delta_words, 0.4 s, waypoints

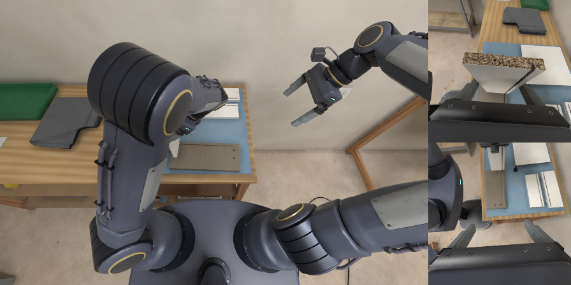R 236 424 371, -50 87 0, 0 1 100, 110. L -153 540 375, -67 74 2, 4 0 100, 90. Base. Head 0 60. Camera 747, 0 87 50, 100 0 0

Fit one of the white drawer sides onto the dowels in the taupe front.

R right 0 L down 9 tipaway 0 close 10 B500500500
